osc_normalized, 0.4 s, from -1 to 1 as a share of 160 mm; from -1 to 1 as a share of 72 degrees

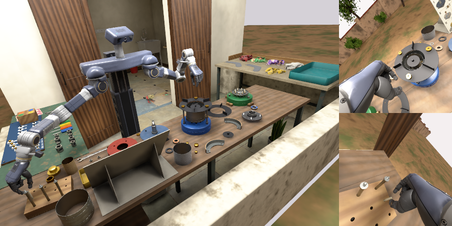R 474 -735 111, 0 0 -100, 49 -87 0, 10, tips 15 29 125, 15 64 126, 7 43 74, -10 40 66, -22 39 59. L 371 409 290, -1 -1 -100, -100 10 1, 10, tips 15 -29 125, 15 -64 125, 7 -43 74, -10 -40 66, -21 -39 60. Base. Camera 1405 -466 782, -76 46 -47, 56 83 -9

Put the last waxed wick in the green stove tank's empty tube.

[-0.010, -0.001, -0.129, 0.000, 0.000, 0.000, 0.79, 0.000, 0.000, 0.000, 0.000, 0.000, 0.000, 0.000, 0.000, 0.000, 0.000, 0.000, 0.000, 0.000, 0.000, 0.000, 0.000, 0.000, 0.000, 0.000, 0.000, 0.000, 0.79, 0.000, 0.000, 0.000, 0.000, 0.000, 0.000, 0.000, 0.000, 0.000, 0.000, 0.000, 0.000, 0.000, 0.000, 0.000, 0.000, 0.000, 0.000]
